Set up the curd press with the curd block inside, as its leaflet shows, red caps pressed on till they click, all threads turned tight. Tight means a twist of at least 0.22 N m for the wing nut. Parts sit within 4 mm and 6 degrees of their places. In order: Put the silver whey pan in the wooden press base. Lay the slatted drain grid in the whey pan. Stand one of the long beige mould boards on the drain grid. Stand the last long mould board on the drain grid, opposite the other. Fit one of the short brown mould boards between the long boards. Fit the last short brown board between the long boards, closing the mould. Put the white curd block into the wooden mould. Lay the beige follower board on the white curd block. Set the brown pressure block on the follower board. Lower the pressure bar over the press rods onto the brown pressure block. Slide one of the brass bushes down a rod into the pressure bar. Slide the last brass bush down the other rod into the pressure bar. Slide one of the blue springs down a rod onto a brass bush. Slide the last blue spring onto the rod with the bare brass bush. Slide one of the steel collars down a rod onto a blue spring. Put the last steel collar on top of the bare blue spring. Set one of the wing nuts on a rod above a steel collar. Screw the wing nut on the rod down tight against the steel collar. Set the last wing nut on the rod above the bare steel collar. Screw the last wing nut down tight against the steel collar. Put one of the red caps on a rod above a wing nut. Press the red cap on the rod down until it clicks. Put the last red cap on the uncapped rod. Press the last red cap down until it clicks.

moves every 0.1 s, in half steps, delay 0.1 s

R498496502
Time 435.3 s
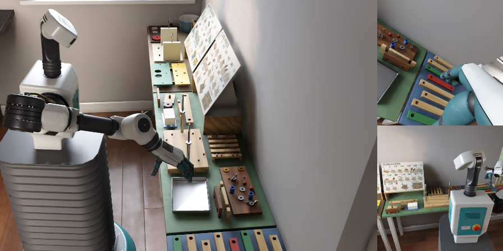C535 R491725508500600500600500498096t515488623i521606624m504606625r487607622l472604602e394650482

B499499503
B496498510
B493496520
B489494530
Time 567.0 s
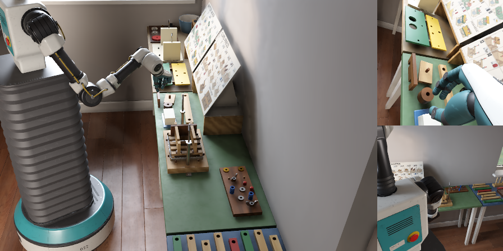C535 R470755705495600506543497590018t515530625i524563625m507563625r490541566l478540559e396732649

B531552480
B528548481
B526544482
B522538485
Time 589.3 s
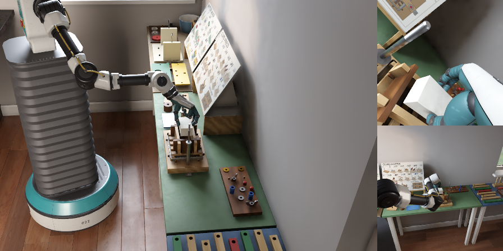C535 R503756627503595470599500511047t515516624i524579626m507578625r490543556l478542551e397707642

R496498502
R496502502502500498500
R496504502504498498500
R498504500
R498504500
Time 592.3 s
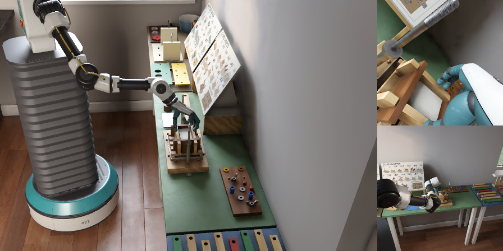C535 R503764628504596472599499512065t515507624i524587625m507587625r490540566l479539559e397710645

R498496500512500501500t500505500i500495500m500495500
R498496500512500503500t500504500i500495500m500495500
R498494502512498503500t500504500i500495500m500495500
R500494502512498501500t500504500i500495500m500495500
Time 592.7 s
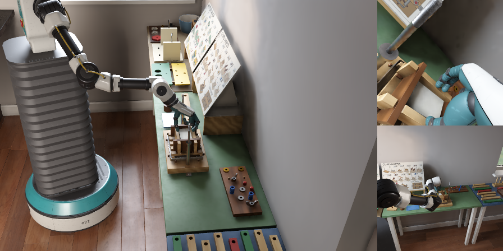C535 R503763628503598480599500512052t515513624i524580625m507580625r490540566l479539559e398708644

R498496500512500501500t500504500i500495500m500495500
R498496502512500501500t500504500i500495500m500495500
R498496502512500501500t500504500i500495500m500495500
R498496500512498503500t500504500i500495500m500495500
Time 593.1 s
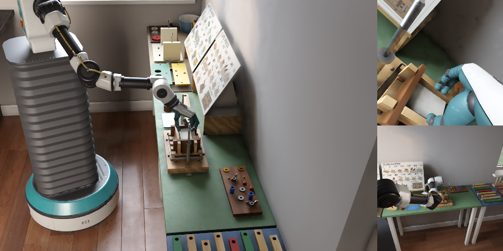C535 R503763628502599489599500512041t515518624i524574625m507574625r490540566l479539559e400706643

R498496500514498503500t500504500i500495500m500495500
R500494502512500501500t500504500i500495500m500495500
R498496502510500501500t500504500i500495500m500495500
Rt500504500i500495500m500495500
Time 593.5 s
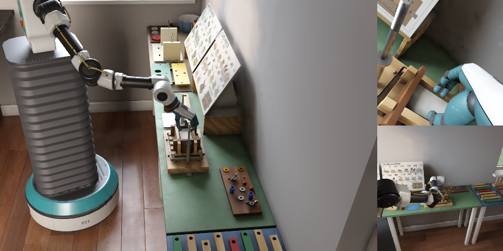C535 R504764628500600497599500513031t515522624i524568625m507568625r490540566l479539559e402704643

Rt500505500i500495500m500495500
Rt500505500i500495500m500495500
Rt500505500i500494500m500495500
Rt500505500i500494500m500495500
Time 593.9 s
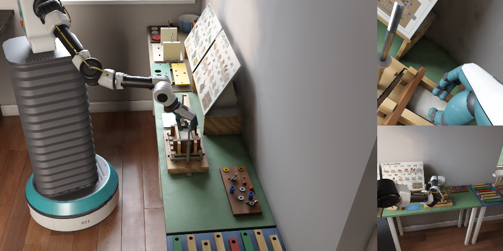C535 R504763628500600500599500514019t515527624i524562626m507562625r490540566l479539559e403703644

Rt500505500i500494500m500495500
R496504502t500505500i500494500m500494500
R496512502t500505500i500494500m500494500
R496520502t499505500m500495500
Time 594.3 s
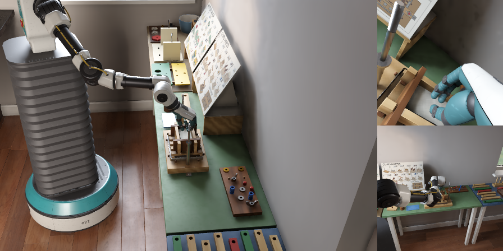C535 R504764628500600500599500514005t516534625i524554626m507554626r490540566l479539559e403704645

R498520502t499505500
R496518504t500505500
R496514502t500505500
R496506500500502500500t501504499i499496499m500497499
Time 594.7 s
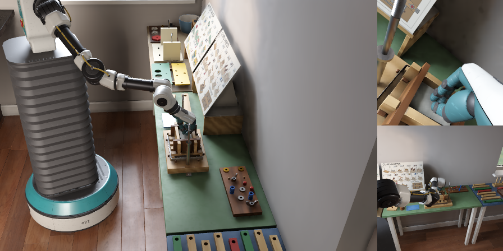C535 R504768628500600500599500514000t515539625i524550626m507550626r490540566l479539559e405705647

R496506498t501509497i499494498m499494498r500500498l500500498
R496506498500504500500t501513495i498492497m499493497r500500497
R496506498500504500500l501500497
R496504498500504500500r500500497
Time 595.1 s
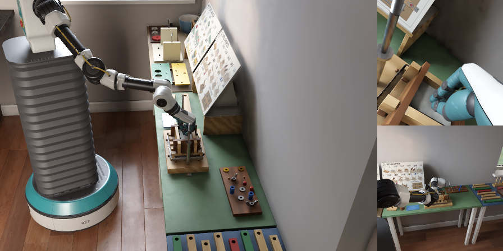C535 R504769628500600500599500512000t515541624i524547625m506547625r490540564l478539558e405705648

R496504496500504500500r500500497l501501498
Rl500500498
R494504496498504502500r500500497l500500498
Rl500500498
